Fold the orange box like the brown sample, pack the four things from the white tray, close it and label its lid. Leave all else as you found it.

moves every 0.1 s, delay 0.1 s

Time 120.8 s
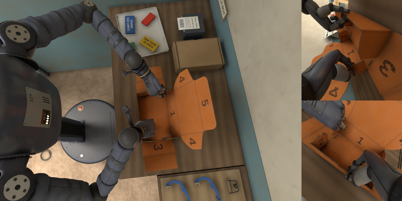C576 R490710273472595514593523529000t517529623i522541622m506541622r490543556l478542551e444698199 L515709313573568506490501600000t515460624i523447626m506448625r490457556l478459551e429669394

R500504500500500498500 L488507497502500486500
L489508497501499491500
L490508497501499495500
R501504500 L491508498
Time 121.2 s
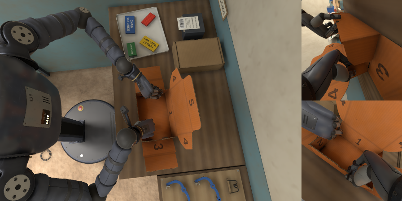C576 R490710273475596515594520528000t517528623i522541622m506540622r490543556l478542551e443698198 L511710312584553508490501599000t515460624i523447626m506448625r490457556l478459551e419678393

L494506498
Ri496491495m499496498
hold
hold
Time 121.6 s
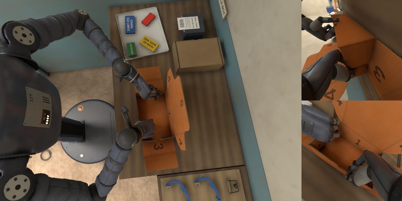C576 R490710273475596515594520529000t517528624i522541622m506540622r490543556l478542551e443698198 L509711312585552509489500599000t515460624i523447626m506448625r490457556l478459551e416680393

Rm499497498 L499507499t503478491i498514495m499509495
L500512499t502482493i499512496m499507496
L500515499t502485494i498510496m499505497
R501504500 L502518500t502486495i497509496m500504498
L504520501t503487496i497508497m500502500
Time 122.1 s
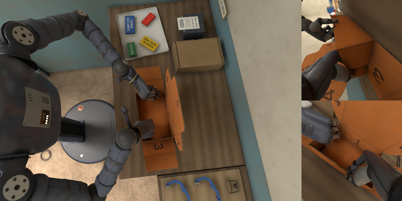C576 R490710273475596515594520528000t517529623i522541622m506541622r490543556l478542551e443698198 L508712311585551508490501599000t514461624i525447626m506449624r490457556l478459551e415681392

L505520502501499503500t504488496
L504517502i499508497m500502499
Lt506489497
Lm500501499
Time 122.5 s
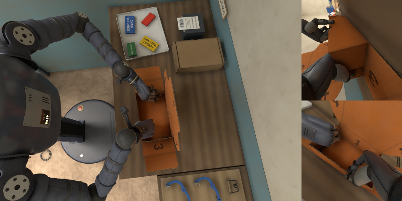C576 R490710273475596515594520528000t517529623i522541622m506541622r490543556l478542551e443698198 L509716311585552509489501599000t512462624i524447626m506448625r490457556l478459551e415683391

Li498507498
Rt501528489i496491495 Lt506488497i498506498
R501498500t500514496i498496498m499498499 L502510503501499501500
R501487500t500499500i500501500m500501500 L500509505501498500500m500500501
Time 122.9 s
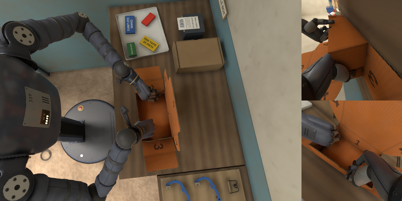C576 R490710272475596515594520528000t517529623i522542623m506541622r490543556l478542551e443698198 L509716311585552509489501599000t513462625i525447626m506448624r490457556l478459551e415683391

R502476499500499499500t500498500m500501500 L498509505501497499500t506489496
R503470495501496498500t500496500i500501500m501502499 L497508505501497498500
R505474489503492497500t500497500i500502501m501503500 L497508504
R508484482504487495500t499492500i502517502m502517501r500499502l500499502 Li498507498m500502499
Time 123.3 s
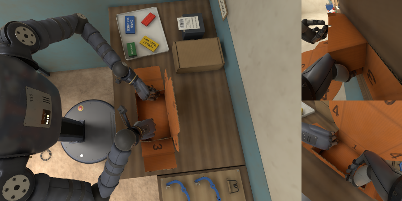C576 R491699270477596515592517534003t518526624i522544623m506544622r490543556l478542551e448695197 L508716312585551511486501599000t515461624i524448626m506447626r490457556l478459551e412685390

R509491478504483494500t498486501i502522502m502525503r500498506l500499503 L499509502501499499500
R509494477504482493500t498485501i502527502m501525502r500499505l501497504
R509495478505483493500t499491501i500518501m499520502r500499503l501499505
R510495478505483493500t499499500i500513500r500500502l500500503
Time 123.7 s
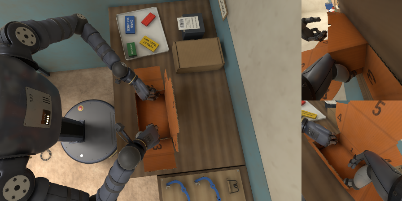C576 R494696262482597516584507554042t516512625i524569626m508569625r490541561l479539555e446692188 L507716312585551512485501599000t515462624i524449626m506447626r490457556l478459551e412685390

R510495477505483493500t500504499r500500502l500500503
R510495477505483493500t500505500m499502500r500500502
R509496477505482493500t500503500r500500502
R509496477505482493500r500500502l501500502
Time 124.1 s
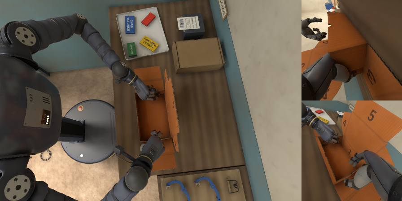C576 R499693252488597519567494574047t515515624i524577626m507577626r490541563l478539558e441689178 L507716312585552512485501599000t515462624i524449626m506447626r490457556l478459551e412685390

R510495477505483493500r500500502
R510495478504483493500
R510496478504483493500r500499501
R510495477505483493500
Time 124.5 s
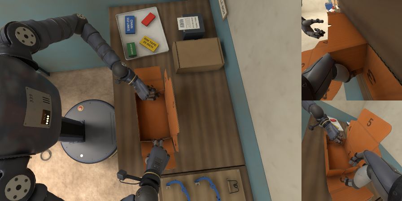C576 R503691243493597523545482588047t515516624i524578626m506578625r490541565l479539560e439685172 L507716312585551512485501599000t515462624i524449626m506447626r490457556l478459551e412685390

R510495477505482493500
R510495477504482492500
R510496477504483492500
R510497476505483493500
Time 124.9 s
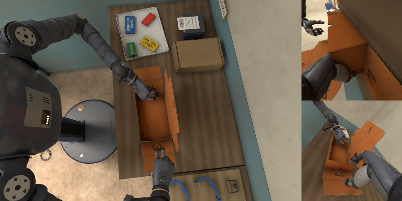C576 R507689233497596529519472594047t515516624i524578626m506578625r490540566l479539560e441683170 L507716312585552512485501599000t515462624i524449626m506447626r490457556l478459551e412685390

R509501472507484494500
R508507467510485495500
R506515462512488497500
R504521460514492500500
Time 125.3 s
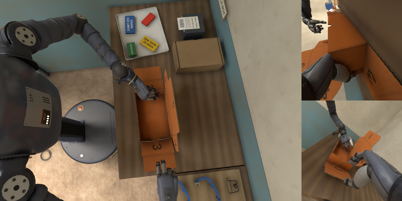C576 R511690220497591540495460591047t515516624i524578626m506578625r490540566l479539560e444680170 L507716312585552512485501599000t515462624i524449626m506447626r490457556l478459551e412685390

R502526466513494501500
R500530476511496501500e503499501
R499530492507497501500e501499500
R498529506
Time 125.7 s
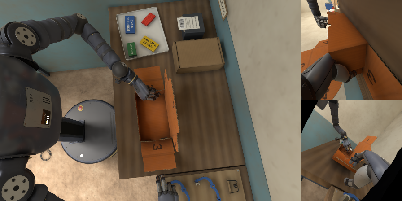C576 R511701208492582556489443581047t515516624i524578626m506578625r490540566l479539560e445680171 L507716312585552512485501599000t515462624i524449626m506447626r490457556l478459551e412685390

R498523517
R498516522
R498503522498500499500
R496491523497500500500
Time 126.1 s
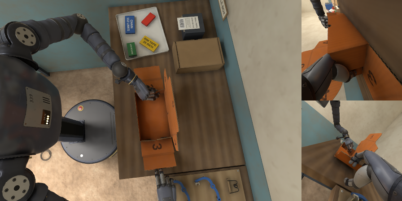C576 R510709214492582557488442581046t515516624i524578626m506575625r490540566l479539560e444683173 L507716312585551512485501599000t515462624i524449626m506448626r490457556l478459551e412685390

R497483523497500500500m500503501
R497481523497500500500 L500508503
R497481523496500500500m500503501
R497481524496500500500
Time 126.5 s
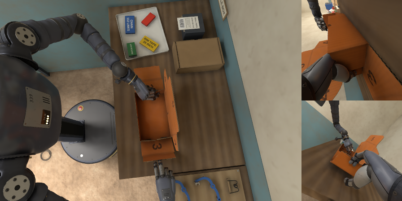C576 R509702223493584554488445583047t515516624i524578626m506578625r490540566l479539560e442684173 L507716313585551512486501599000t515462624i524449626m506448626r490457556l478459551e412685390

R496482526496500500500
R496485529496500500500m501500500
R496487530495500500500
R496489530495500499500m501499499
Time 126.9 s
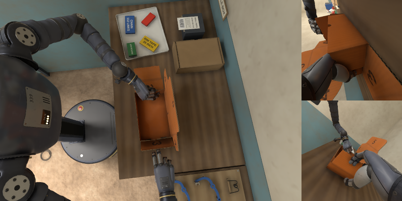C576 R507695234493587549487450586048t515516624i524578626m506579626r490540566l479539560e443685174 L507716313585551512485501599000t515462624i524449626m506448626r490457556l478459551e412685391

R496493530496500499500m500499499
R496497530497500499500
R497502528497500500500
R497505526497500500500
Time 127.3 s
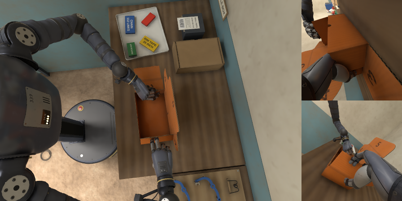C576 R505692246494590544487456589047t515516624i524578626m507577625r490540566l479539560e446686178 L507716313585551512485501599000t515462624i524449626m506448626r490457556l478459551e412685390

R497510522
R498514516
R499517512502500500500
R499518509504500500500
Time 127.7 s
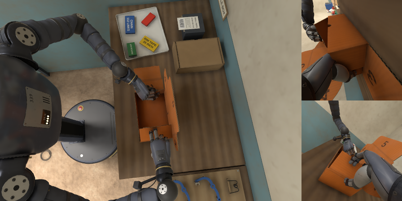C576 R504696255494590542487457589047t515516624i524578625m507578625r490540566l479539560e447688182 L507716313585551512485501599000t515462624i524449626m506448626r490457556l478459551e412685390

R500518506506500501500i499500500
R500518504507500501500
R500517503506500501500
R500517502504500501500m499499501
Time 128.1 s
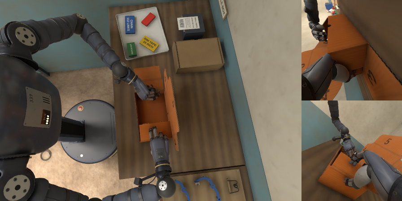C576 R504703257493586550487449585048t515516624i523578625m507579625r490540566l479539560e444692185 L507716313585551512485501599000t515462624i524449626m506448626r490457556l478459551e412685390

R501516501
R501517500t500502500m500499500
R501516501t500507499i500497499m500497499r500500499l500500499
R501516501t500508499i500496499r500500497l500500497
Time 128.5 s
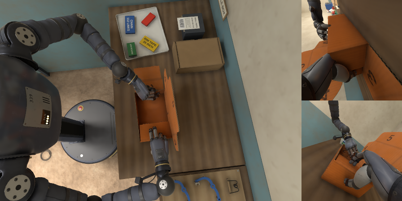C576 R504709258492585553487447584049t515515624i523579625m506579625r490540566l479539560e442694186 L507716313585551512485501599000t515462624i524449626m506448626r490457556l478459551e412685390

R500512501i500496500
R500508501m500498500r500500497
Rm500498500r500500497l501500497
hold
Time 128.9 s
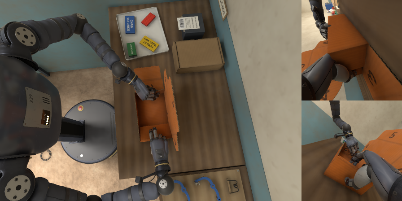C576 R504712257493585552487447584044t515518624i523577625m506577625r490540562l479539557e441695187 L507716313585551512486501599000t515462624i524449626m506448626r490457556l478459551e412685390

Rt501502501i500499500m500500499r500501498
Rm500501500l500501499
Ri500498500m500499500
R500502502496500500500t501505499
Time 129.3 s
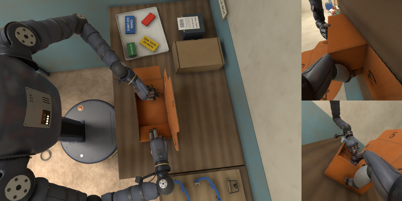C576 R504712257493585552487447584045t515517624i523577625m506578625r490541560l479540555e441695187 L507716313585551512485501599000t515462624i524449626m506448626r490457556l478459551e412685390

R501501501492500499500
R501499500490500499500e506491492
R501498499489500499500t500507500i500495500m500497500
R501498498489501498500t500506500
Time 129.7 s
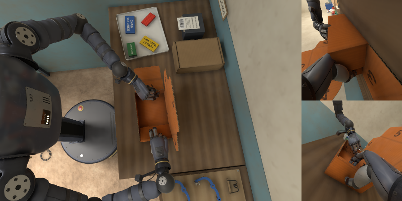C576 R504712257493591542487458590042t516519624i524576625m506577625r490541560l479540554e443693185 L507716313585551512485501599000t515462624i524449626m506448626r490457556l478459551e412685391

R501498498490500498500i499495499m500496500
R501498499490500499500t500505499i499494499m500496499
R501498499489500499500m500496499
R501499500486500498500i500494499m500496499
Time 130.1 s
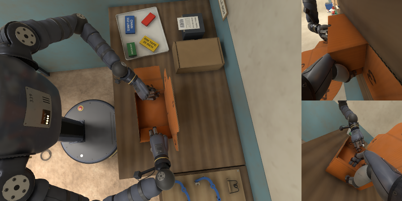C576 R504711256496596528486472595035t516524624i523574625m506574625r490541560l479540554e446689183 L507716313585551512485501599000t515462624i524449626m506448626r490457556l478459551e412685390

R502501501484500497500t500503500
R503502501482500497500t500503500i500496500
R504502501482500498500t500503500
R504503502482500498500t500503500i500496500m500497500
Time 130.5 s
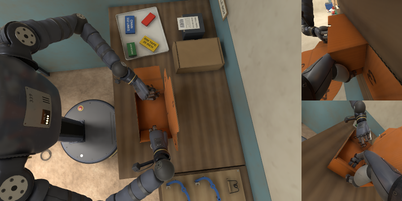C576 R504712256500600504485496599029t516527623i524572625m507572624r490541560l479540554e451686184 L507716313585551512485501599000t515462624i524449626m506448626r490457556l478459551e412685390

R504503503482500497500
R504503503482500497500t500503499i500495499m500497500
R503504502484500498500t500503499m500497500
R503506501490501499500t499503499
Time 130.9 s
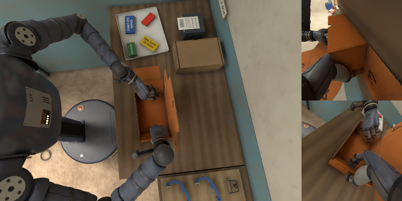C576 R506713256503598479485522597025t516529623i524569625m507569624r490541560l479540554e458681189 L507716313585551512485501599000t515462624i524449626m506448626r490457556l478459551e412685390

R502507500496501499500t499504500i499497500
R501508500t499505499m500498500r499501499
R500509499t500507499i499497500m500497500l500501499
R500511499t501509498i500496499m499496499r500501498l500501498
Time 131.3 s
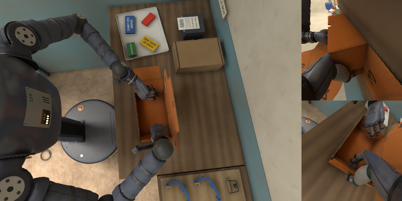C576 R506714256504596473487528595022t515530623i523567625m507568624r490541560l479540554e460681191 L507716313585551512485501599000t515462624i524449626m506448626r490457556l478459551e412685390

R500511499t501510497i500495499m499495499r500501498
R501510498t501511497i500496499r500501498l500501498
Ri500498500r500501498 Lt503489497m500502498
R501509497
hold
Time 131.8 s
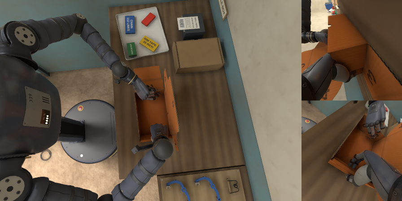C576 R506716257505596474487527595022t515529624i524565624m506567624r490543557l478542552e459681191 L507716313585551512485501599000t515462624i524449626m506448625r490457556l478459551e412685390

Rt502516496i499496500m500495499
Rt502519494i499494499m500494498r500500501l501499501
Rt502520494m500493498r500499502
Rt502521493i499493498
Rt502522493m500492498l500500501
Rt503523492i499492498
hold
Rt503525491i499491498m500490497
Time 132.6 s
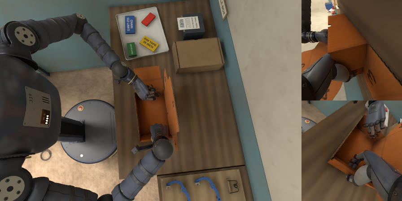C576 R506716257505596474487527596022t516529624i523565624m506567624r490542558l478541553e459681191 L507716313585551512485501599000t515462625i524449626m506448625r490457556l478459551e412685390

hold
Rt503527490i499490498m499489497
hold
Rt503529488i498489497m499488496r500501499l500500499
Lm500501500
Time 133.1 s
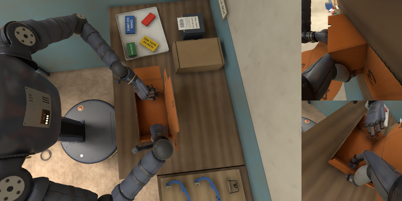C576 R506716257505596474487526596021t515529624i524565625m506566624r490542558l478541553e459681191 L507716313585551512485501599000t515462625i524449626m506448625r490457556l478459551e412685390

Rt504531487i498488496m500488495
hold
Rt504531487m500487496r499500499
hold
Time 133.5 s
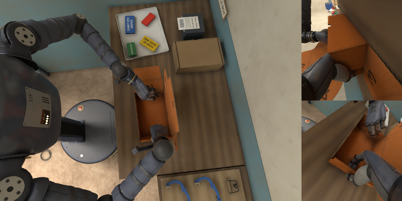C576 R506716256504596473487527595015t515533623i523562624m506564623r490543557l478541552e459681191 L507716313585551512485501599000t515462625i524449626m506448625r490457556l478459551e412685390

Rt504532485i499488497m499487495l500501499
Rt505533485i499489497r500500499
hold
Rt505532484m500492496
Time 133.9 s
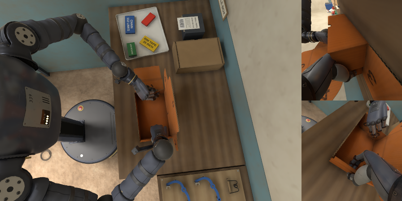C576 R506716255505596472487528595007t515535622i523557623m505557622r490544556l478542551e459681191 L507716313585551512485501599000t515462625i524449626m506448625r490457556l478459551e412685390

Rt505532484i499493498m500494497
hold
R500503503
R500500504
R500498505
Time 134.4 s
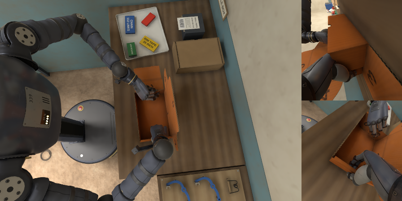C576 R506716255505596471486529595005t516536622i523556623m506556621r490544556l478542551e460681191 L507716313585551512485501599000t515462625i524449626m506448625r490457556l478459551e412685390

R499495505m500495498
R499495505t504531484i499493497
hold
hold
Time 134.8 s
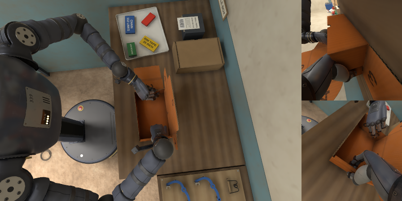C576 R506715256505596471486529595005t516537622i523557624m506557622r490544556l478542551e460681191 L507716313585551512486501599000t515462625i524449626m506448625r490457556l478459551e412685391

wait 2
Rt502519492i499495498m500496498
R500498503t500503499i500499500m500499500r500500501
R500496503t500499500i500501500m500501500
R501494502t500499500i500502500m500502500
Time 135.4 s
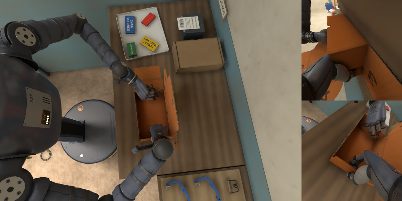C576 R506715256504596472486529595007t516535623i523557624m506557622r490544556l478542551e460681191 L507716313585551512486501599000t515462625i524449626m506448625r490457556l478459551e412685391

R501493501
R500494500502500501500r500500499
R499496499507500501500t500502499i500499500m500499500
R499499498513500502500
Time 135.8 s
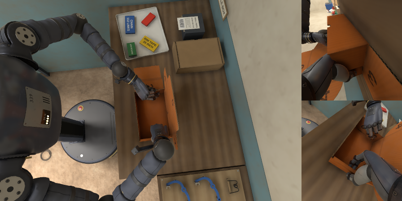C576 R506712256504597474486526596011t516533623i523559624m506559622r490544556l478542551e460680191 L507716313585551512486501599000t515462625i524449626m506448625r490457556l478459551e412685391

R498500497516499503500t500503499 Lt503488496m500499500
R498500497516500503500
R499500497516500502500t501504499
R498501497516500502500 Lm500503498
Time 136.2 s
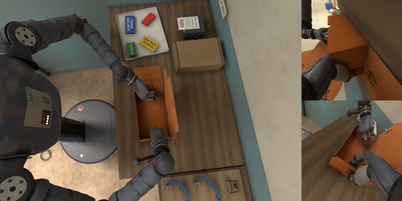C576 R505712255500600500485500599009t515533623i523558624m506557622r490544556l478542551e453684185 L507716313585551512486501599000t515462625i524449626m506447625r490457556l478459551e412685391

R498501497517500502500t501504498
R498501498515500502500
R499501499509500502500t502504498
Rt502504498
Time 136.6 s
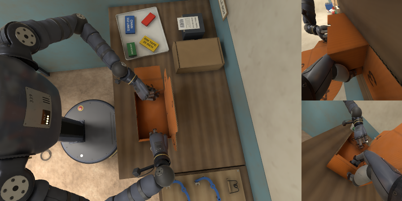C576 R504712255498598519486481597008t515534622i523558624m506557622r490544556l478542551e448687183 L507716312585551512486501599000t515462625i524449626m507448624r490457556l478459551e412685390

Rt500499502i501504502m500504503r500496510l501497508
R500501501500500500500i501503501r500497508l501497506
Ri500502501m500503502r500498505l501499504
Rt500498501i500499500m500500501r500500503l500500503
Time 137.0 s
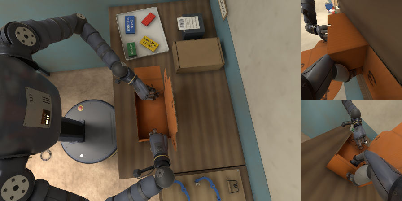C576 R504712255497598521486479597013t515532624i524561625m506561625r490540563l478539557e448687182 L507716313585551512486501599000t515462625i524449626m507448624r490457556l478459551e412685390

Ri500496501m500496501
Ri500496500
Ri500495500m500495500
Ri500494499m500494499
Ri500495500m500494499
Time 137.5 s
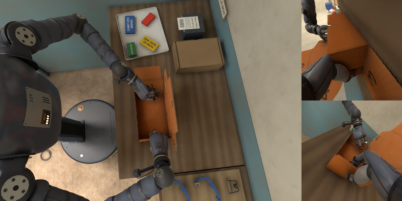C576 R504712255497598520486479597011t515531624i524557625m506557626r490540566l478539560e448687182 L507716313585551512486501599000t515462625i524449626m507448624r490457556l478459551e412685390

Rt500502500i500498500m500499500
R501500500t501517495i498493497m500494496r500500499l501500499
Rt503530488i497487493m499488492r500500497l501500497
Rt504535483i496483491m499484490
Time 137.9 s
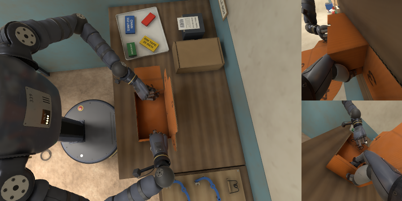C576 R504712255497598520486479597006t515532624i524554626m506554625r490540566l478539559e448687183 L507716313585551512486501599000t515462625i524449626m507448624r490457556l478459551e412685390

Rr500500497
Rt504533484i496482492m499483491r500500497l501501498
Ri497481491m500483490l501501498
Rr500500497l500500498 Lm499501500
